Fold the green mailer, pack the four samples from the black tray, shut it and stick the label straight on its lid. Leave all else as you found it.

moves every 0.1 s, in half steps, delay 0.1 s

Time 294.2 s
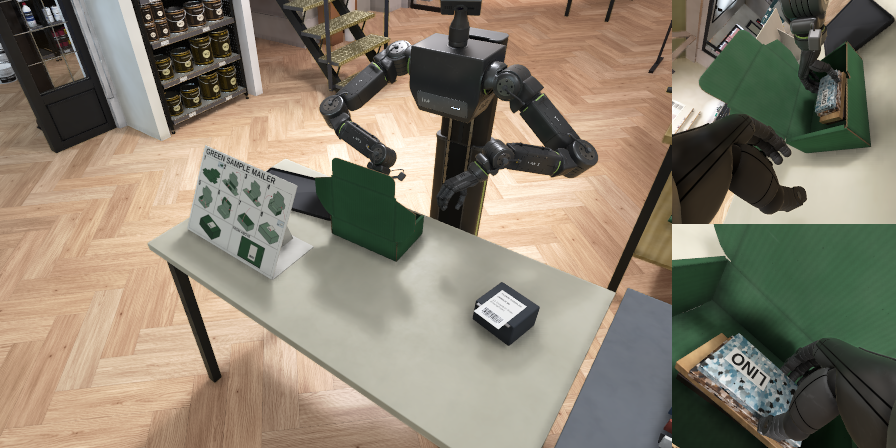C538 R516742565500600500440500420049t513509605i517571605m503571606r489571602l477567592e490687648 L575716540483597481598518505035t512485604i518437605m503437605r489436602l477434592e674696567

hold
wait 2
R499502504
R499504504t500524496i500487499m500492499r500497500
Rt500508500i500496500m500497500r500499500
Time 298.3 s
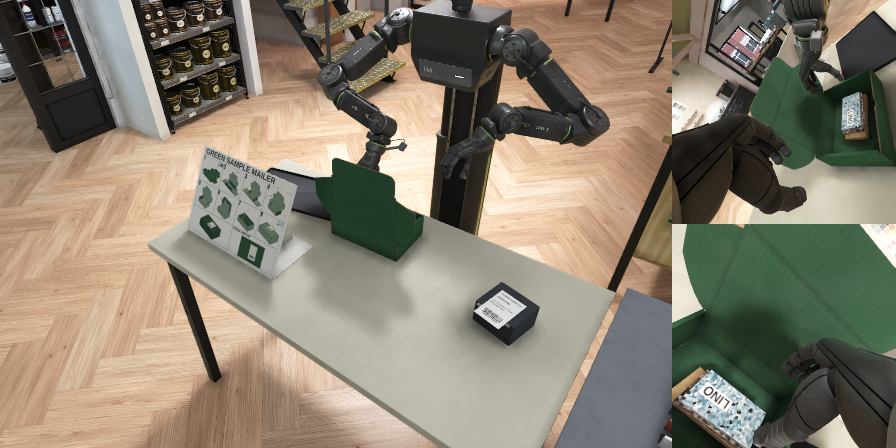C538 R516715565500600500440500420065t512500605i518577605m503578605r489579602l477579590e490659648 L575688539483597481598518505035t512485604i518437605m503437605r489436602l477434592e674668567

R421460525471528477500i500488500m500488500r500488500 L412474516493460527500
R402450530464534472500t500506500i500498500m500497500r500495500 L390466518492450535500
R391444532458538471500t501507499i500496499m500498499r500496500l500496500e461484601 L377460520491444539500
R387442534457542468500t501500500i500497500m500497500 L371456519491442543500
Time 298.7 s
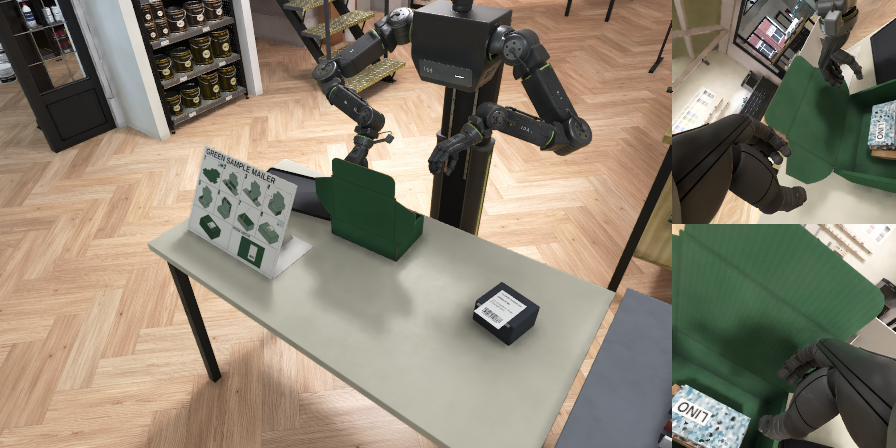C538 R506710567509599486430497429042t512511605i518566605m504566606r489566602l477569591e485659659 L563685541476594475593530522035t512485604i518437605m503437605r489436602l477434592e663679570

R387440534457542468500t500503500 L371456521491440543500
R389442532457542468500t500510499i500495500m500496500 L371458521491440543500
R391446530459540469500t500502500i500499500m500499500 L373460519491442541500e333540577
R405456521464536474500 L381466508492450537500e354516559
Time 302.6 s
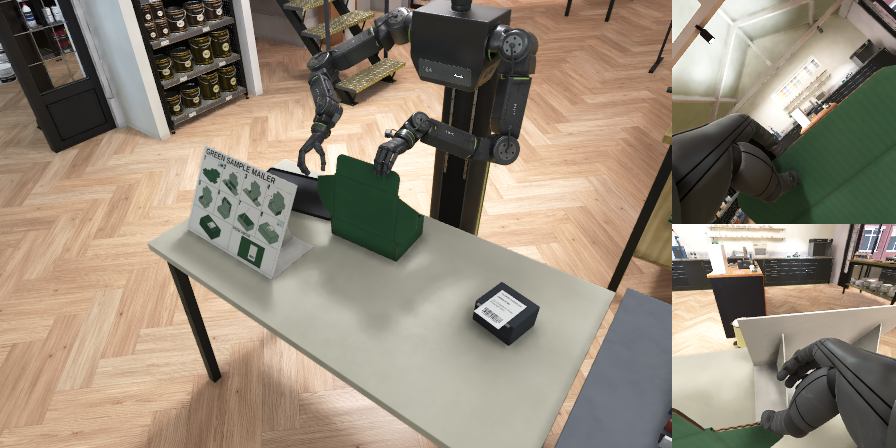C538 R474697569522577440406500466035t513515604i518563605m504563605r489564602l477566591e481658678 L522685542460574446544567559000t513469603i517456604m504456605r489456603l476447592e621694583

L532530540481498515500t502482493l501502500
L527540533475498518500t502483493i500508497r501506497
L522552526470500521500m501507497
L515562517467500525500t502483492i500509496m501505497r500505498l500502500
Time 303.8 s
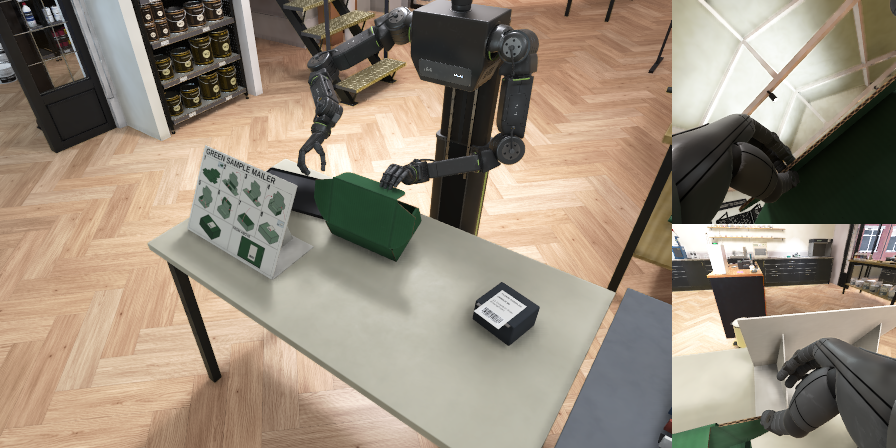C538 R474697569522577440406500466035t513515604i518563605m504563605r489564602l477566591e481658678 L526703548442523422514597519004t513468603i518452605m504451605r489453603l477448592e629698590

Lt500505500i500495500m500495500r500495500l500494500
Lt500514501i500488499m500489499r500486499l500490500
Lt500517501i500484499m500487499r500485499l500489500
Lt500511501i499486499m499487499r501488498
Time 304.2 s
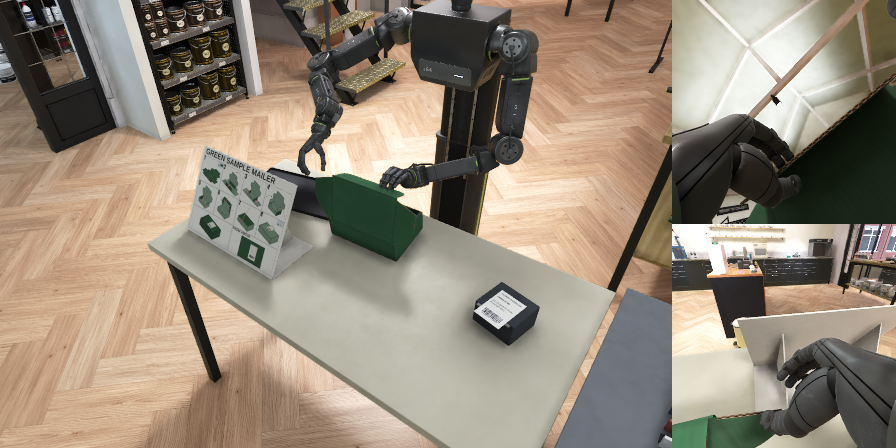C538 R474697568522577440406500466035t513515604i518563605m504563605r489564602l477566591e481658678 L526704547442521422512598517022t513476603i518442605m504442605r489443603l477440592e627697589

Li499491499m499491499r501489498
L500500500i499496500r501494498
Li499499500m499500499
Li499502501m499502501r500503500
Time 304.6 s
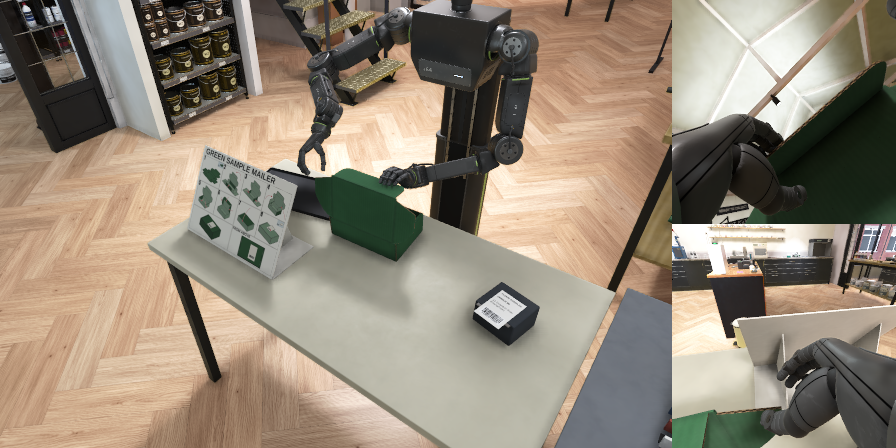C538 R474697569522577440406500466035t513515604i518563605m504563605r489564602l477566591e481658678 L526704547441521422512598517042t513484604i517430604m503430604r490430601l477434592e627697589

L502498500502500498500i500504501m500504501r499505501
L504492503507500495500i500505501m500505501r499506502
L507484505514500490500i500506500m500506500
L511474510521500485500i500506500m500506500r500505501
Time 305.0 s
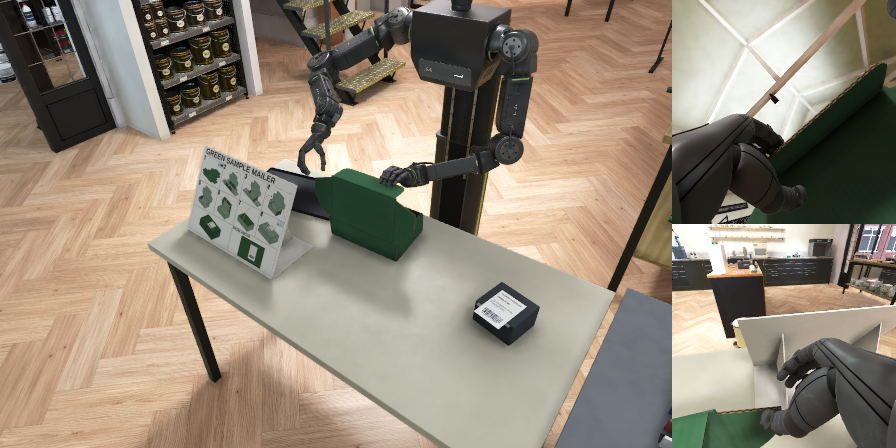C538 R474697569522577440406500466035t513515604i518563605m504563605r489564602l477566591e481658678 L526703548442523422514597518039t513484604i517432605m503432605r489434602l477434592e628697589

L515464517525500482500i501505500m501505500r500504500
L520458524530500479500i501504500m501504500
L528454529532500477500i501503500m501503500
L533452534534500479500i500502500
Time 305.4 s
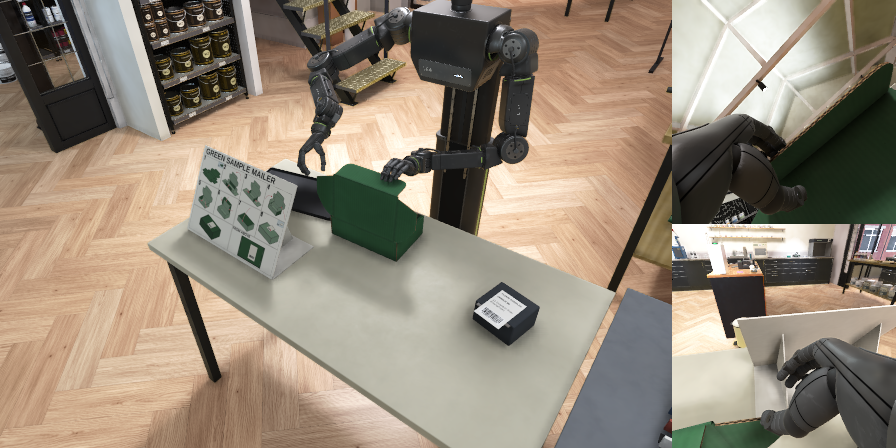C538 R474697568522577440406500466035t513515604i518563605m504563605r489564602l477566591e481658678 L528699550445539426523592532034t513484604i518437605m504437605r489438602l477434592e633699593

L539454523539500484500r500499500
L544462503546498493500i500499500m500499500r500498500
L549472472557496501500i500498500e517498495
L553484440565492511500m500498500e514494474
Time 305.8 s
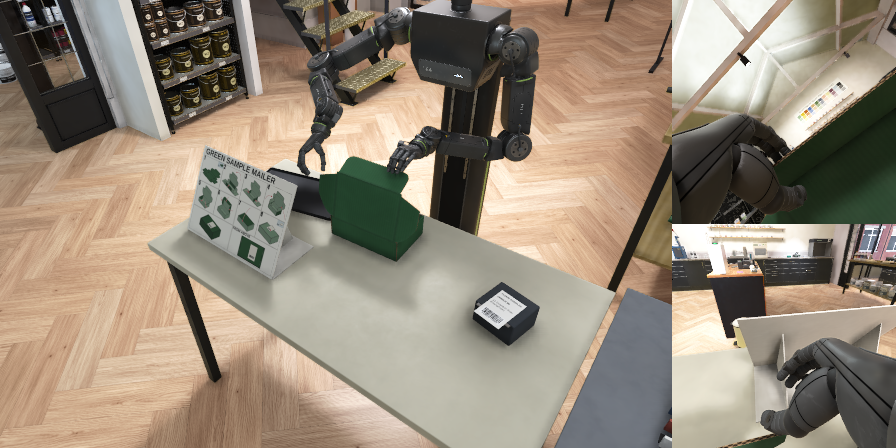C538 R474697569522577440406500466035t513515604i518563605m504563605r489564602l477566591e481658678 L534693553450559437530580551033t513484604i518438605m504438605r489437602l477434592e637700599

L552492418572490516500e512488455
L552498405578488519500e509484445
L553500401580488521500e508480439
L553498399580486521500e507476434
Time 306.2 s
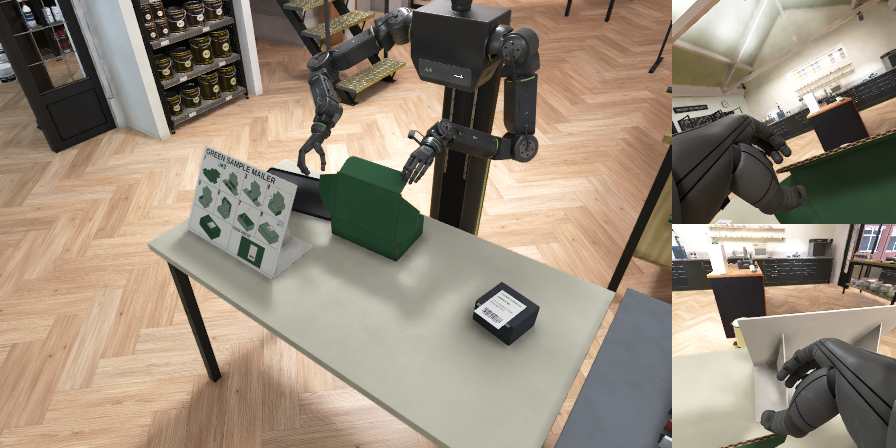C538 R474697568522577440406500466035t513515604i518563605m504563605r489564602l477566591e481658678 L542693541447575461521557580035t513484604i518437605m504437605r489436602l477434592e640699594

L553500401578486521500e505474434
L549502403576488521500
L533508410566490519500
L515516423554492515500
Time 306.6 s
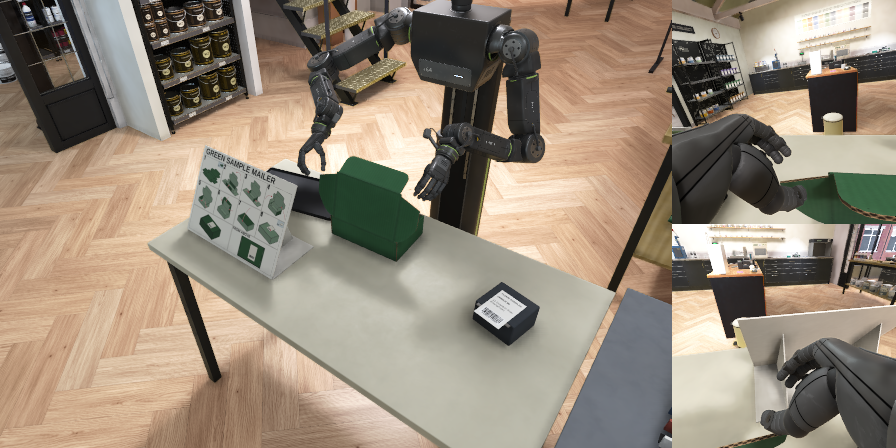C538 R474697568522577440406500466035t513515604i518563605m504563605r489564602l477566591e481658678 L549693526440580490511520597035t513484604i518437605m504437605r489436602l477434592e641695584

L497522443537494510500
L484522463521496506500
L483518481
hold
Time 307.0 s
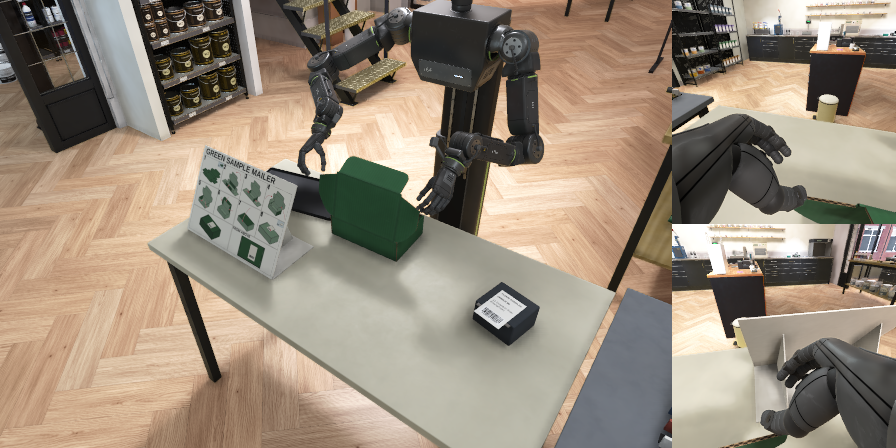C538 R474698568522577440406500466035t513515604i518563605m504563605r489564602l477566591e481658678 L548697517436577504507500600035t513484604i518437605m504437605r489436602l477434592e638692578

hold
hold
hold
hold
Re512524500
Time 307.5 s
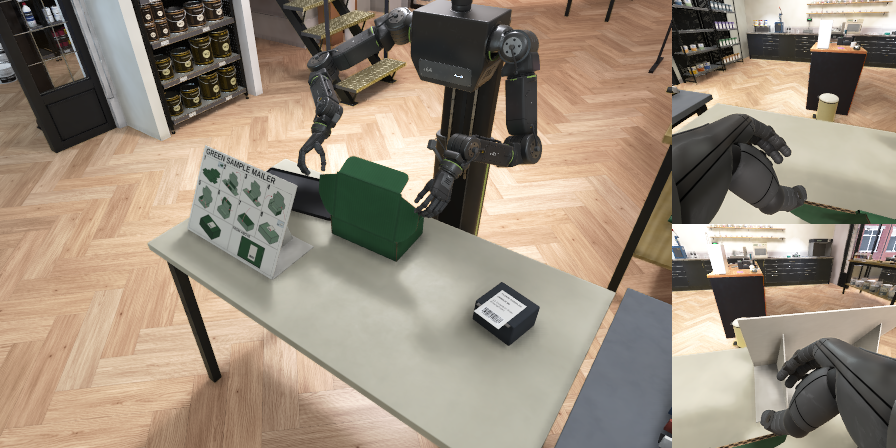C538 R474697568522577440406500466035t513515604i518563605m504563605r489564602l477566591e481658678 L547698517436577505507500600035t513484604i518437605m504437605r489436602l477434592e636692577

Re526548502
Re538568502
Re547578500
Re554580495
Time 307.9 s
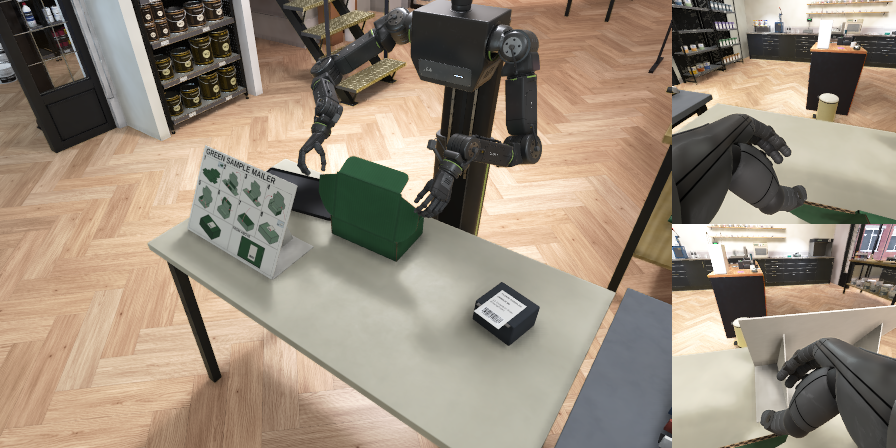C538 R474697568522577440406500466035t513515604i518563605m504563605r489564602l477566591e484663679 L547698517436577504507500600035t513484604i518437605m504437605r489436602l477434592e636692577

Re562582490
Re563574486
hold
hold
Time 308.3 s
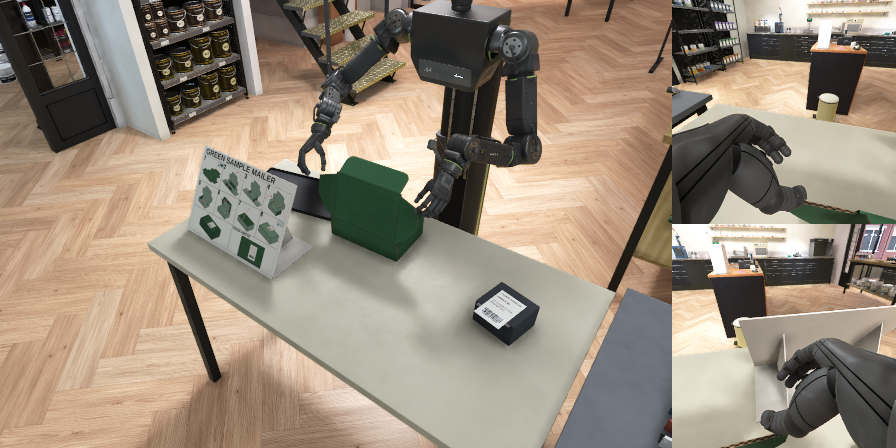C538 R474697568522577440406500465035t513515604i518563605m504563605r489564602l477566591e492675678 L547698517436577504507500600035t513484604i518437605m504437605r489436602l477434592e636692577

hold
hold
hold
R506500511 L505500507
R513502520 L512500514
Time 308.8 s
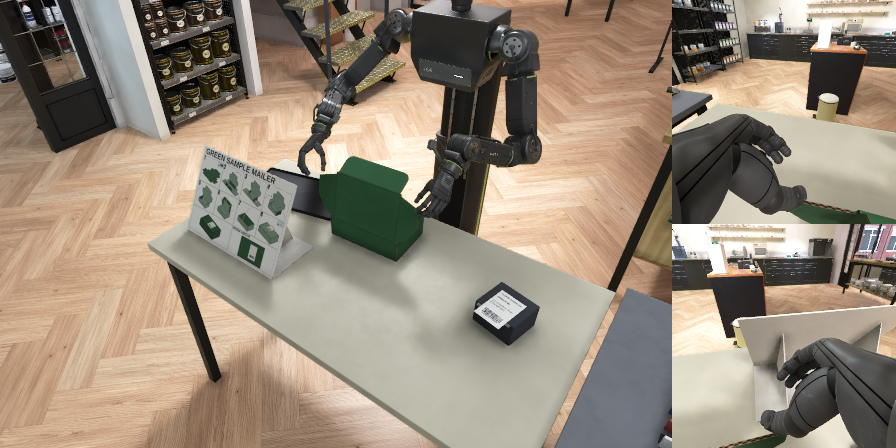C538 R474698568522577440406500466035t513515604i518563605m504563605r489564602l477566591e495679677 L547698517436577504507500600035t513484604i518437605m504437605r489436602l477434592e636692577

R523504534 L518502525
R528506539t500503500i500497500m500497500r500497500l499497500 L521504532t500498500i500503500m500502500r500503500l500502500
R527508531t500505500i500495500m500495500r500495500l499495500 L515506529t500496500i500505500m500505500r500505500l500507500
R523512518m500495500r500495500l500494500 L507510521r500505500l500504500
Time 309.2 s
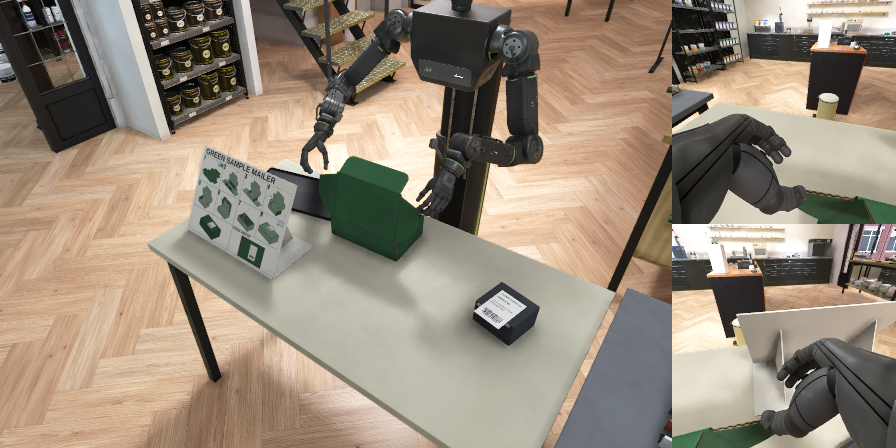C538 R476698572522577440406500466035t513516604i518563605m504563605r489564602l477565592e496679681 L549698519436577504507500600034t513484604i518437605m504437605r489437602l477435592e639693580

R521520497t500504500i500495500m500495500r500495500l500494500 L489520514t500496500i500505500m500505500r500505500l500504500
R523530482t500504500i500495500m500495500r500495500l500495500 L475530514i500505500m499505500r500505500l500505500
R523536473i500495500m500495500r500495500l500495500 L469536515t499497500i500505500r500505500
R523536471t499504500i500495500m500495500r500495500l500495500 L467536515t499497500i500505500m500505500r500505500l500505500
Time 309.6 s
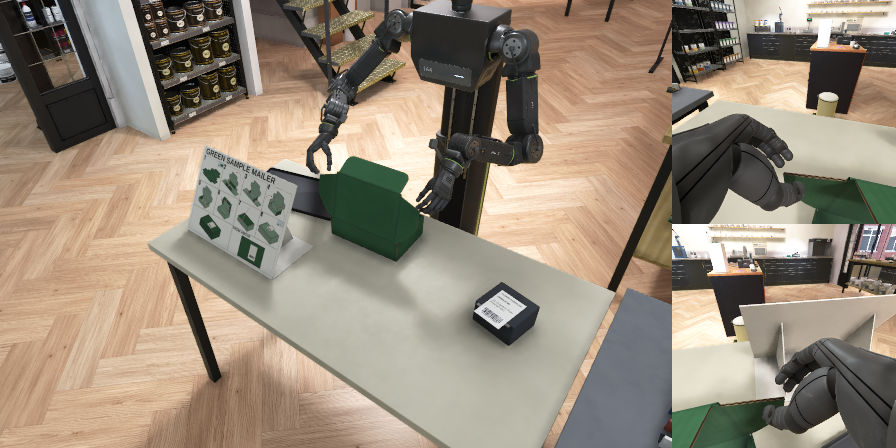C538 R480701573522577440406500466023t513521604i518557605m504556605r489557602l477558592e498681683 L548701522436577504507500600024t513479604i518444605m504443605r489443602l477441592e639694582

R520528479t499504500i500495500m500495500r500495500l500495500 L476528512t500497500i500505500m500505500r500505500l500506500
R517518485t500504500i500495500m500495500r501500500l500495500 L482520511t500497500i500505500m500505500r501501500l500506500
R512514490t501500500i500495500m500495500r501500500l500495500 Lt500496500i500505500m500505500r501501500l500506500
Ri500495500m500495500l500495500 L493506503i500505500m500505500l500506500
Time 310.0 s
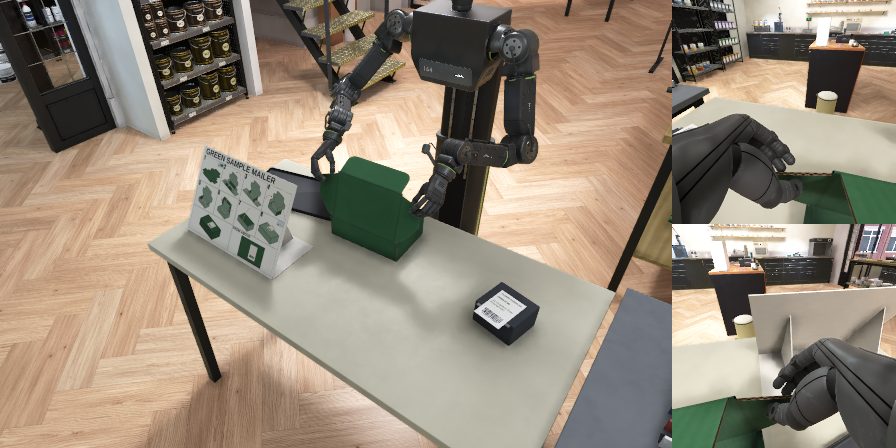C538 R483706570521577440406500466013t511525604i518551605m504550605r489554602l477552592e501684679 L544705524436577504507500600015t513476604i518450605m503449605r489446603l477448592e636695584

Ri500495500m500495500l500495500 Lt500496500i500505500m500505500l500506500
Ri500494500m500494500l500495500 Lt500501500i500506500m500505500
R504500503500502500500t501505499i500498499m500499499r500499500l500495500 L502500502500498500500t500499500i500503500m500501500l500504500
R506500503500504500500t502515496i499494497m500497498r500498499 L501502504500494502500t501490497i499505497m500502498r500502499
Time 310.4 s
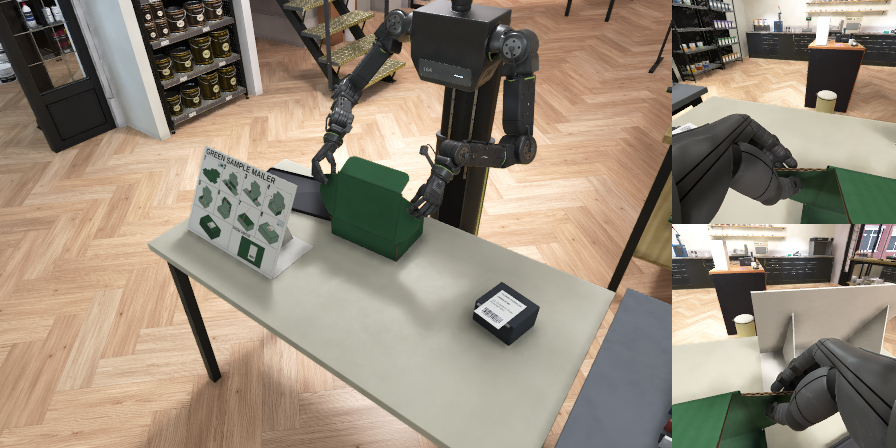C538 R483707569522577440406500466009t512524604i518545606m504546606r490556602l477546592e501684679 L544706524436577504507500600007t512474604i518455606m503454606r490445602l476455592e635696584

R511502506498514500500t503525491i499490494m500495496r500497499 L504504511500482502500t503479493i499509495m501504497r500503499
R514504511496524499500t503525490i499491494m500492496r500496499 L507506519500472502500t504474489i499510493m501507496r500504499e483516540
R522508516496534499500t503524490i499491494m501488495l500499500 L510508526500462502500t503477490i500508495m501508496e483516544
R526508516496538499500r500496499l500497500 L509508530499460504500i499509496m500509496r500504499l501501500e487514538
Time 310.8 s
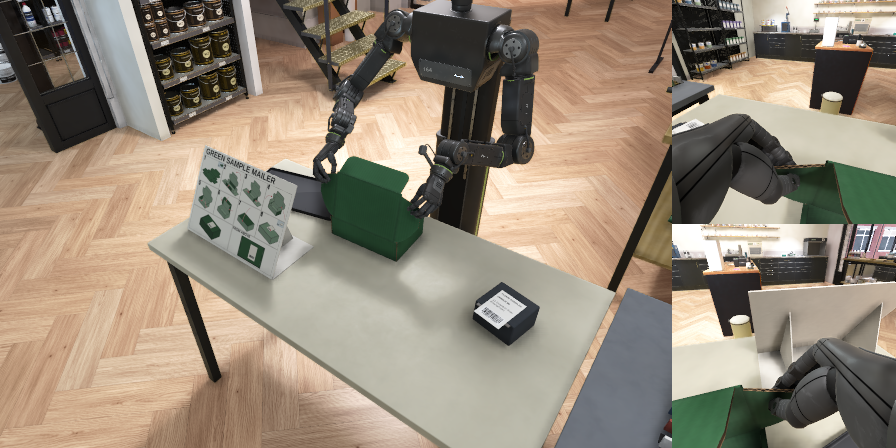C538 R484707569519576438404500471000t512530603i517539604m503547606r490555602l477543592e504686679 L544707525435576500500500600001t513470603i517460603m504453605r490445602l476457592e634697588

R530508513494538497500r500495499 L507508532499460506500r500505498e491510531
R533506510492534497500i496492496m499487494 L501506533499464508500m500510495l500502500e494508525
R536506504492528499500t504521491 L496506534499472508500i501511494e489508527
R539504498492522499500 L490506535498478510500e485508530
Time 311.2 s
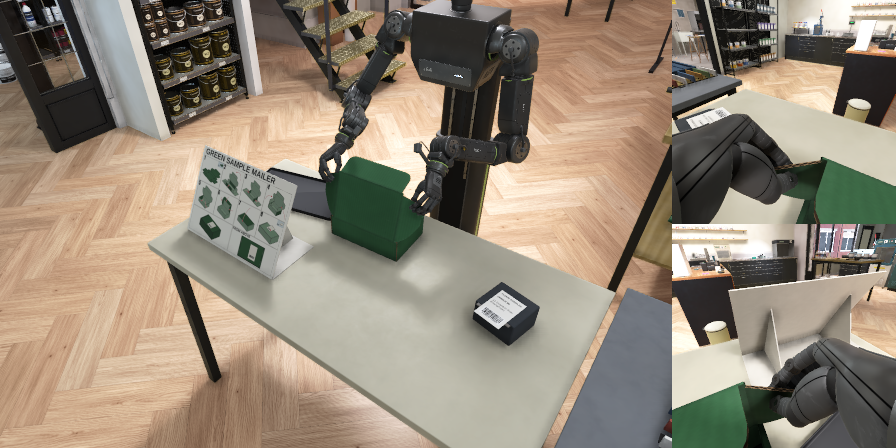C538 R487708572506575434400500490000t512531603i521538603m504546606r489554602l477540592e511691678 L545708529435575486479501598000t511468603i514459604m503453605r489447602l477458592e633699593

R540504492492516499500 L484504534498484510500t504481492i501514493r501501500
R540502489490510498500i494488494m504488493r501498500 L478502533498490510500
R542502481490504498500t503521490i494490495m504491495 L472500532498494510500t501484493m501511495l500498500
R540502476490500498500 L467502529499498508500t502483492i498516493m501510496
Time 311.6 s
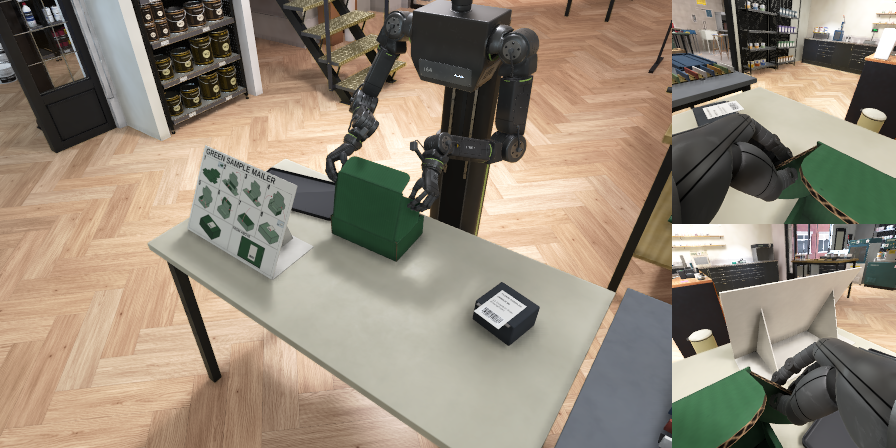C538 R491709572498572431400500502000t513534603i522543605m501546606r489551602l476536590e518694676 L544708533434572478468501595000t514464602i518454606m503452605r490449601l476462591e631700598

R537502474i496483492r500498500 L467502525499502508500
R528504478494496499500t502515492 L473500516t499481490m500504498
Rr500498500 L477498516t496482491m500505498
R516502487t499518491 L480498513499506504500
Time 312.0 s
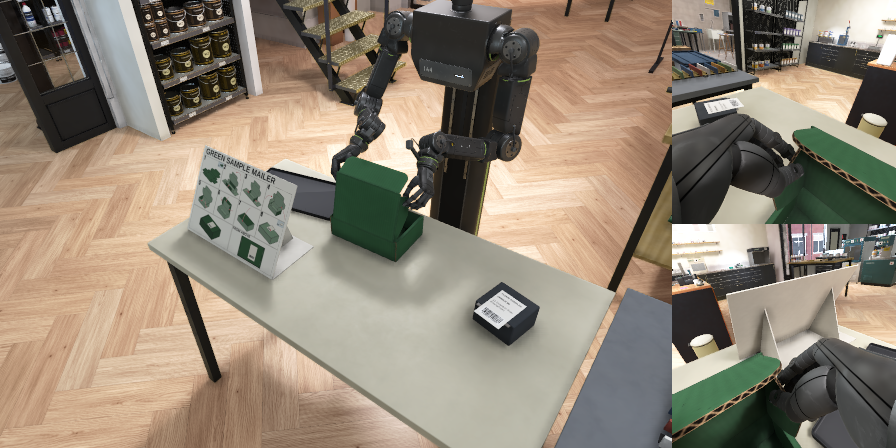C538 R495708570497569428400500504000t515536602i518550607m504547606r490549601l475537591e521696675 L542709536433569475466500594000t521465603i523451607m504457604r490449601l476459592e628701601

Rr500498499
hold
hold
R519506493 L489504516e511500494
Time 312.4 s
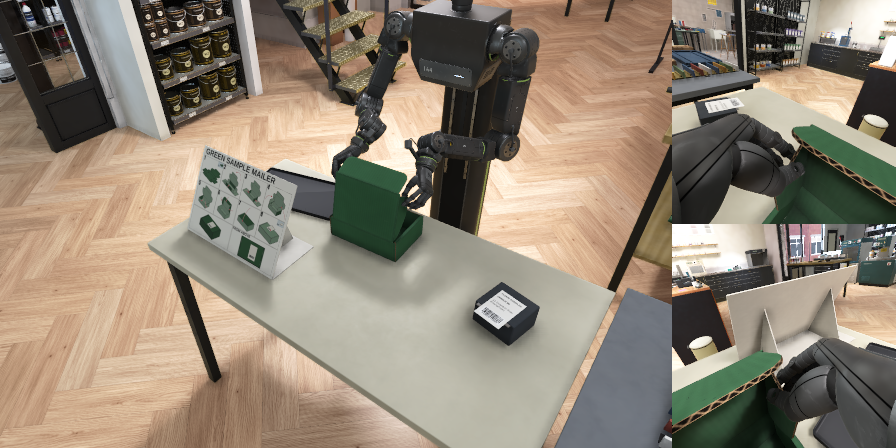C538 R495708570496569427400499505001t518536602i519552607m505547606r490547601l477539592e522696674 L541708536432569474464500593000t522465602i523449607m504457604r490449601l477459592e628701601

R524512500496492499500 L496510524499508504500e523500494
R531522511494492499500 L503520533499508506500e540498491
R535530520492492499500 L509526540499510508500e552498491
R536538526 L513534545499510508500e555498499
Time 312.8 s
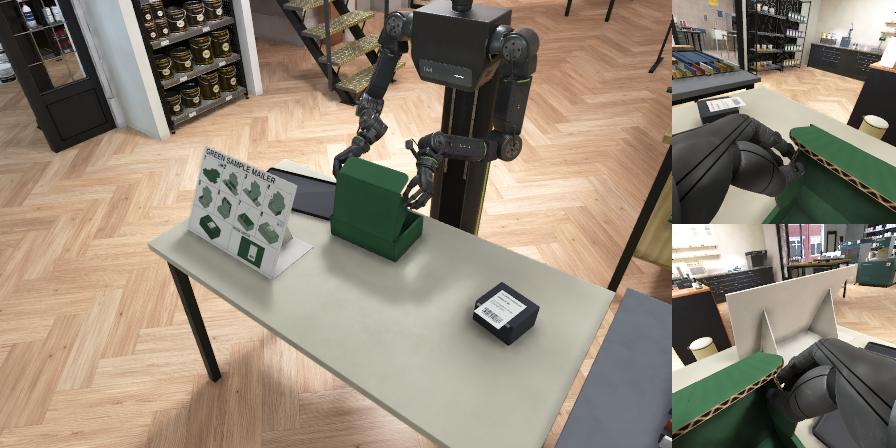C538 R496709571495568427400499506001t518536603i519552607m505546606r490546601l477539592e523697676 L542710537432568473464501593000t522465603i524449607m504457604r490449601l477459592e630701601

R536542528494492497500 L513538545499510508500
R532546528494492497500 L513542543
R530550527495492495500 L512544538499508506500
R526554527495490495500e509502542 L510548536499510506500
